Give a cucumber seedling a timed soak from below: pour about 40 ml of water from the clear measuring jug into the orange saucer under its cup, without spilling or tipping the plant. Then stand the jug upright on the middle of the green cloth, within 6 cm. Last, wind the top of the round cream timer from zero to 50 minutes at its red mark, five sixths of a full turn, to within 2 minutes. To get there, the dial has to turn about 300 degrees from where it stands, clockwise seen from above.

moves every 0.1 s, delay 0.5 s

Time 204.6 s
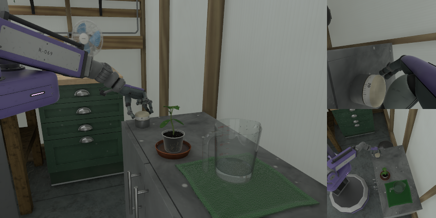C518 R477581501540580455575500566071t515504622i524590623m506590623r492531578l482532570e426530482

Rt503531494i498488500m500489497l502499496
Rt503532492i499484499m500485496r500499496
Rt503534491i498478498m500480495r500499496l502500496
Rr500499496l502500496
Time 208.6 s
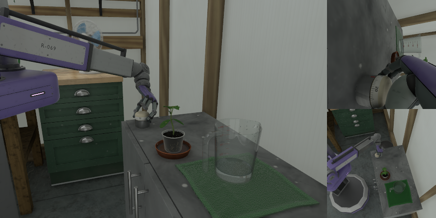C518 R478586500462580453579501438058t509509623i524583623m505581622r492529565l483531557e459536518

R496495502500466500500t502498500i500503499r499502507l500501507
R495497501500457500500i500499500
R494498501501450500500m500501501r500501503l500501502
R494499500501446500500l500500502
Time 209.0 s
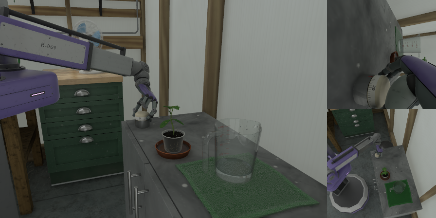C518 R478584500463580452580501440070t512504622i524589623m505588622r492529568l482532559e458534517

R493500499501446499500t501501500l500500503
R493501498501449499500l500500503
R494503497501456500500
R496504497501466500500
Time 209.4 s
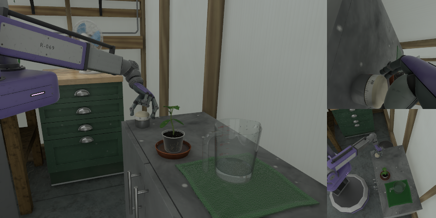C518 R478583500487580441598501480079t514500622i524594621m506594622r491531576l482532567e442533509

R498504498501480500500
R499502499501491500500
R500500499
hold
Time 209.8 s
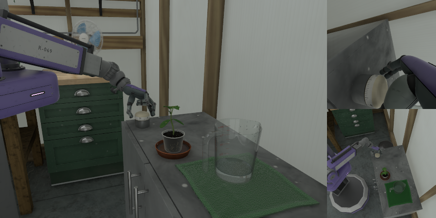C518 R477583501527580446589501546078t515501622i524594622m506595623r492531578l482532570e428532489

hold
R502495500500500499500t500503500i500488501m500498499
R504492501501500499500t500506500i500484501m500494499
R503492501t500509500i500484501m500491500
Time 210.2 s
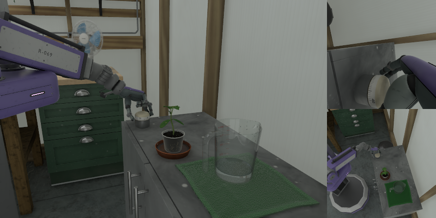C518 R476584501539580454575501567078t515501622i524594622m506595623r492531578l482532570e426532482

R502496500t500510500i500493500m500490500
R500499500t500504500i500499500m500489500
R500500499t500497500m500489500
R500502499t500504500i499495500m500499500
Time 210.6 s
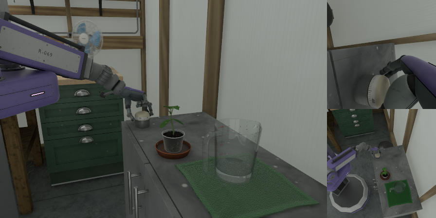C518 R477583501540580455575501567072t515503622i524587622m506593623r492531578l482532570e426531482

R500503499t501519498i499488499m500495499r500499497l501500498
R500505499t502534494i498483498m500490497r500499496l501499496
R500506499500502500500t503535492i498481498m500485496r500499496l502499496
R501505500500507500500t504534492r500499496l502499496
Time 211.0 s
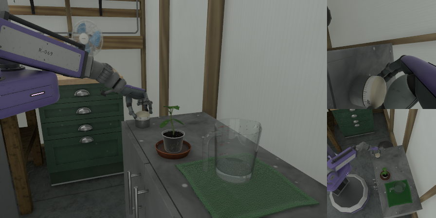C518 R478582501540580455575500567058t515508622i524581623m506581623r492531578l482532570e427531482

R503505500500514500500t506533492i499480497r500499496l501500496
R504505500500521500500r500499496l501499496
R504505500500528501500r500499496l501499496
R505505500500533501500t508534491r500499496l501500496
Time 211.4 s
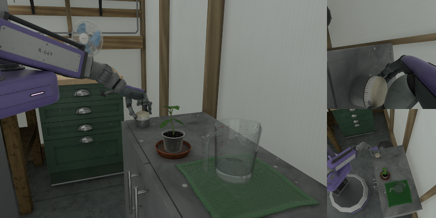C518 R477583501540580455575500566055t513510622i523579623m506580623r492530575l482531567e427532483

R505505499500536501500
R505506499500539500500t506534491i498481497r500499496
R506506498500541500500r500500496l500500498
R505506498499540501500
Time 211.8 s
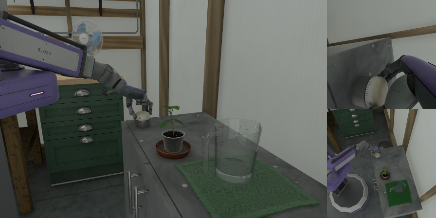C518 R478583501531580448586499551054t512510623i524579623m506580622r492529571l484530562e429532491

R505506497500539501500
R504506496500536501500r500500497
R504505496500533501500
R503505496500527501500
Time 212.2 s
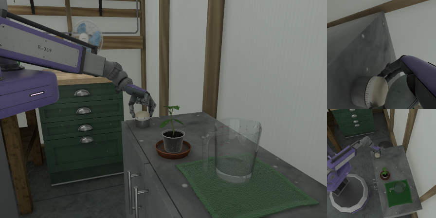C518 R478583501505580440600499506054t510510623i524579623m506580622r492528568l484531558e438534507

R502505497500522501500
R501505497500513501500
hold
hold
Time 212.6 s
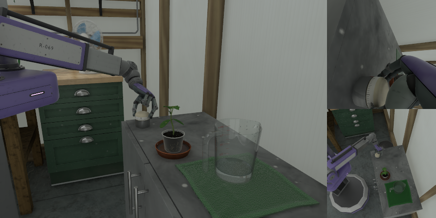C518 R479583501476580445591499459054t509511623i523579623m506581622r492528565l484531556e453534517

hold
R500504498t506526496i499486499m500488498
R500503498t502509500i500495500m500496500r500500499
R500501498t500499500i500501500m500501500r500500501
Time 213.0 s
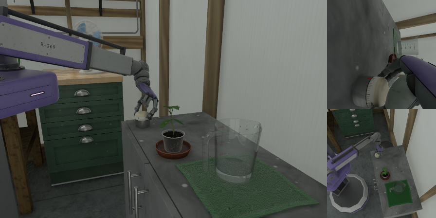C518 R479583501463580452578499438054t509511622i523579623m506581622r492528565l484531556e460535519

R499500498r499500500
R499497498t501500500i500501500m500501500r500500499
R499496499i500501500m500501500r500500499
R500495499t500498500i500503500m500503500
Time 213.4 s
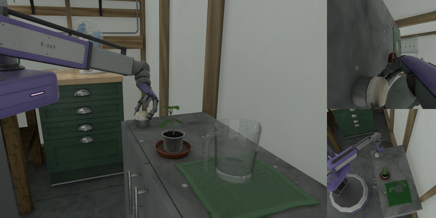C518 R479583501463580452578499438055t509510623i523579623m505581622r492528565l484531556e460535519

R500495500500499500500t502495499i500507500m500506500r500500503l500500502
R499495500500490500500t504494499i500510499m501509500l499500508
R497495501500478500500t505494499i500509499m501509500r499502507l499500507
R496496501500465500500t504497500m501505500l499502510
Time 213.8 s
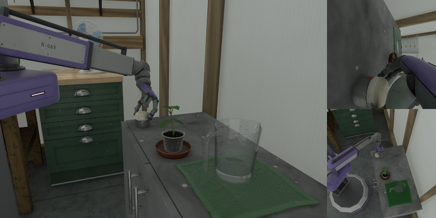C518 R479583500463580453578499438059t509508623i524581623m505583623r492528565l484530556e460534519

R495496501500456500500
R494498500500449500500r500501503l500501505
R493499500501446500500r500501503l500501504
R493500499501446500500r500501503l500501502
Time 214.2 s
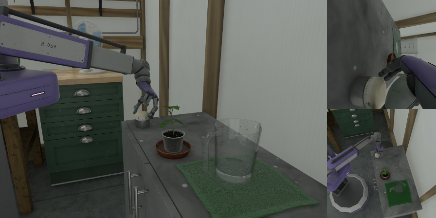C518 R479581501466580450583500444073t512503622i524590622m506590623r492528569l483530561e456532518

R494501498501449500500l500501502
R495503497501456500500
R496504497501466500500
R498503498501480500500
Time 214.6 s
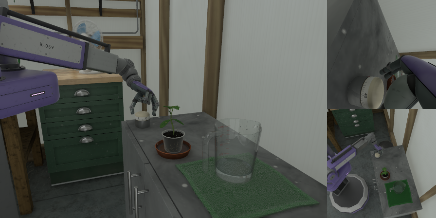C518 R479580501498579439600500498078t515501622i524594622m506594623r492530575l482532568e437531505

R499501499501491500500
hold
hold
hold
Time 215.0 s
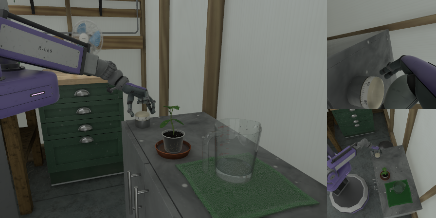C518 R478581501534579450583501556078t515501622i524594622m507594623r491531578l481532570e427531485

R499499498t500503500i500490501m500496500
Rt500507500i500487501m500493500
R499500498t500510500i500486501m500490500
Rt500511500i500488500m500489500
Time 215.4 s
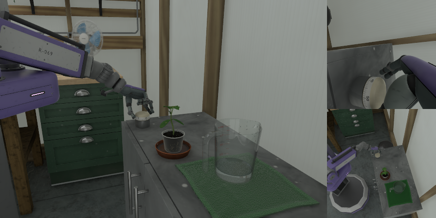C518 R477582501540580455575500567078t515501622i524594622m507594623r491531578l481532570e427531482

Rt500509500i500499500m500489500
R500500499t500497500m500499500
R500502499t501510499i499493500m500497499r500499498l501500499
R500504499t502524497i499486499m499490498r500499496l502499496
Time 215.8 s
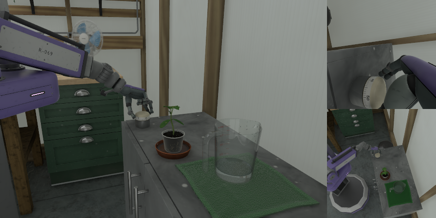C518 R477582501540580455575500566066t515505622i524583623m506588623r491531578l481532570e426531482

R500505499t503534493i498482498m499485496
R500506499500501500500r500499496l502499496
R501506499500507500500t505536490i499478496m500481495r500499496l501499496
R502505499500514500500r500499496l501499496
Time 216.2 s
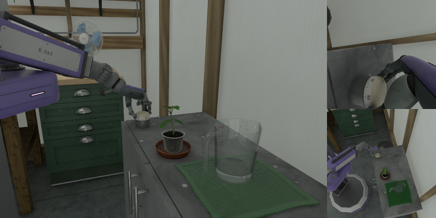C518 R477582501540580455575500566058t515508622i524581623m506581623r491531578l481532570e426531482

R504505499500522501500r500499496l501500496
R504505499500528501500t506535490i498479497r500499496l501500496
R505506499500533501500r500499496
R505506498500536501500r500499496l500500497
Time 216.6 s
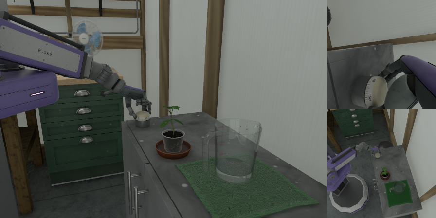C518 R477583501540580454575500566054t512511622i523580623m505580622r492530574l483531565e426532484

R506506498500539501500t506535490r500500496
R506506497500540501500
R505507496500541501500
R504507495500539501500r500500497
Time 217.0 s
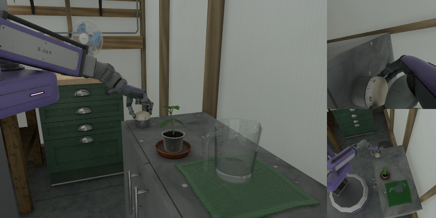C518 R477583501526580445591499541054t512511623i523580623m505580622r492529569l484531560e430533495

R503507495500537501500
R503507495500533501500
R502507495500528501500
R501507495500522501500
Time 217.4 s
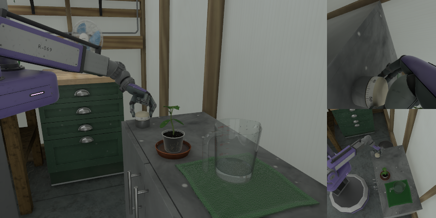C518 R478583501497580440600499493054t511511623i523580623m505581622r492528566l483531557e442533511

R500507496500513501500
hold
hold
hold
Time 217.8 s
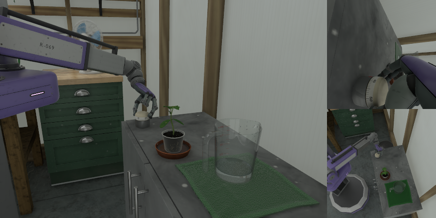C518 R479583501471580448587499450054t510511623i523580623m505581622r492528565l483531557e456534518

R497509496502501501500t505527495i499484498m501485497
R495510495503501502500t502510499i500494500m500495499r500500499
Rt500499500i500501500m500501500r500500501
R497505496r499500500
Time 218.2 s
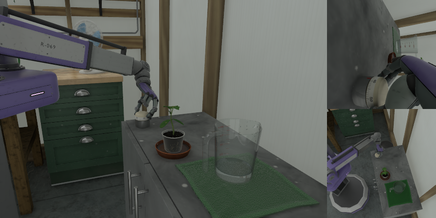C518 R479583501463580452578498437054t510511623i523580623m505581622r492528564l483531557e460535520

R498499498t501499500r500500499
R499496499i499500500m500501500r500500499
R499495499t500498500i500502500m500502500
R500495499500498500500t502495499i500506500m500507500r500500503l500500502
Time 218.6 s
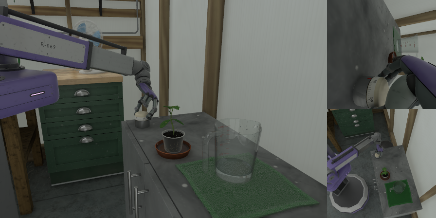C518 R478584500462580454577500437056t509511622i523581623m505582622r492528565l483531557e460535518

R499495500500489500500t504493499i501508499m501509500r500500505l500500505
R498495501500478500500t504494499i501509499m501509500r499502508l499501510
R496495502500465500500t503497500
R495496501500456500500m501502501l500500503
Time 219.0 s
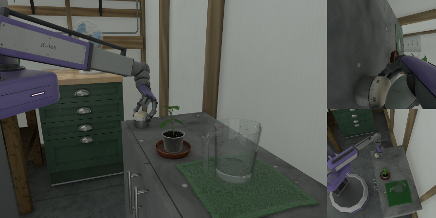C518 R478585500461580454577501437060t510508623i523582623m505584622r492528565l483531557e460535518

R494498501500449500500r500501503l500501502
R494499500501445500500r500501503l500501502
R493501499501446500500r500501503l500502504
R493501498501449499500l500501504
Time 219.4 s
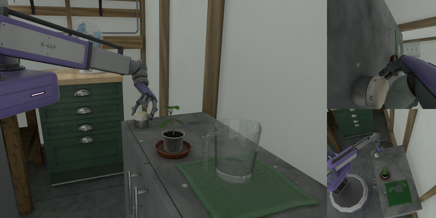C518 R478583500470580448587501452077t514501622i524592622m506593622r492529572l482531564e452533515

R495503498501457499500
R496504497501465500500
R498503498501479500500
hold
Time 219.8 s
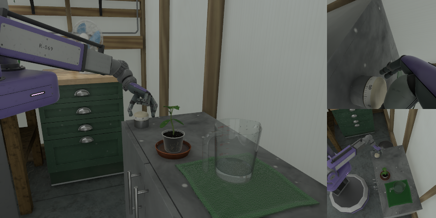C518 R477582501507580440599502515078t515501622i524594622m506594623r492531576l482532567e433532499

hold
hold
hold
R501496497501500500500t500503500i500490501m500498499
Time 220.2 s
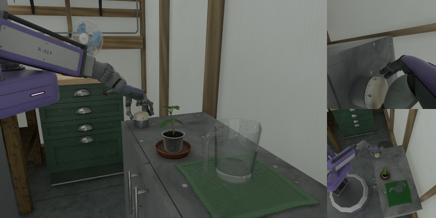C518 R476583501537580452578502563078t515501622i524594622m507594623r492531578l482532570e426532483

R502494497501500499500t500507500i500487501m500494499
R502494497t500510500i500485501m500491500
Rt500511500i500488500m500490500
Rt500500501i500499500m500489500
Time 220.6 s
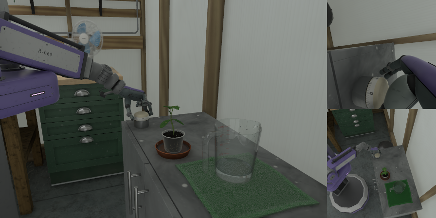C518 R476584501539580454575501566078t515501622i524594622m507594623r492531578l482532570e426532482

R500500499t500496500i499501500m500489500
R500502499t500505500i499497500m500499500
R500504499t501521498i499489500m500496499r500499496l501499498
R500505499t502534494i499483498m499490497l501499496
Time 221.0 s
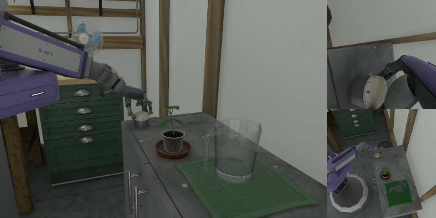C518 R477582500540580455575500566062t515507622i524580623m506587623r492531578l482532570e426531481

R500505499501501500500t504535492i499482497m499485496r500499496l502499496
R501505500501507500500t505537490i498478496m500482495r500499496l502500496
R502505500500514501500r500499496l502500496
R503504500500522501500t508536491r500499496l501499496
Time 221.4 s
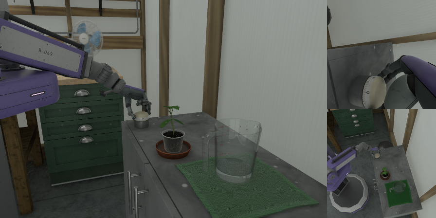C518 R477582500540580455575500566058t514507622i523579623m506579623r492531578l482532570e426531481

R504504500500527501500t509536490r500499496l500499496
R505505500500533500500r500499496l500499496
R505505500500537500500r500499496
R506505499500540500500t506536490i499479497r500499496l501501498
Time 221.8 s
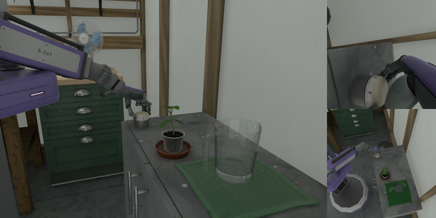C518 R477583500538580453578499562054t511510623i523579623m506579623r492530573l483531564e427532484

R506505499500540501500
R506506498500540501500r500500497l500501499
R505506498500539501500
R504506497500536500500
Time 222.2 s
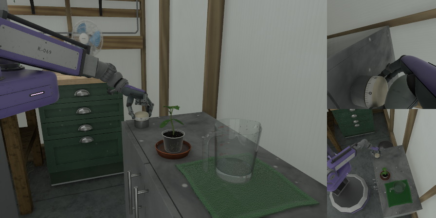C518 R477583500519580443595500531054t511510623i523579623m506579622r492529569l483530559e432533498

R504505497500533501500m500483496r500501498
R503505497500528501500
R503505497500522501500
R502505497500513501500
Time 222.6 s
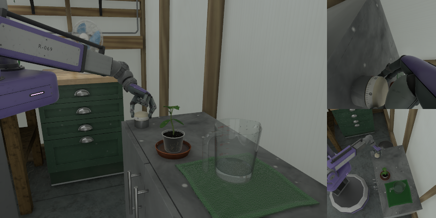C518 R478583500489580441598500480054t509510623i523579623m506579622r492528566l483531557e445534512

R501505498
R500505498
hold
hold
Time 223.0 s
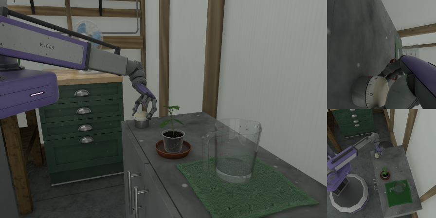C518 R478583500467580450582499443054t508510623i523579623m506580623r492529565l483531556e458535518

R500504498501500500500t504519497i499489499m500491498
R500502498t499500500i500501500m500501500r500500501
R500501498t500499500r500500501
R500499498r500500499
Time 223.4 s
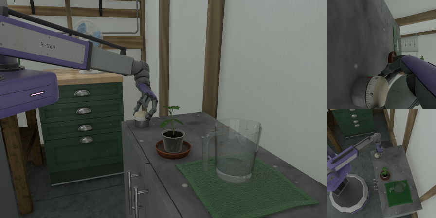C518 R478583500462580453578499437054t509510623i523579623m506579623r492529564l483531556e460535518

R500497498t501500500i500501500m500501500r500500499
R500496498t501500500
R500495499t501496499i500505500m500505500r500500501
R500494499t504495499i500508500m500508500r500500503l499501504
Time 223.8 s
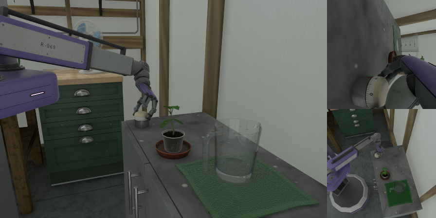C518 R478583500463580453578499437057t508508623i523580623m506581623r492529565l483531557e460535518

R500489499t505494499i500510499m500510500r499500503l499500506
R500483499t504494500i500510498m500511500r499502508l500500510
R499475502t503493500i500510498m500511500l500500506
R499469505t502491500i500510497m500511500r500502506
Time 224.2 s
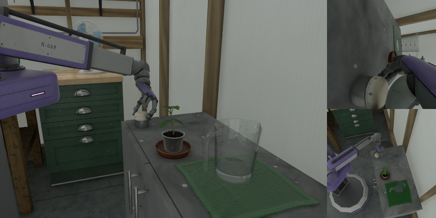C518 R478583499462580453578500437060t509506623i523581623m506582623r492529565l483531557e460534517

R499467508t501492500i500508497m500509500r500501503l500501502
R499468509r500501503l500501505
R499474509
R499481508501499500500l500501502
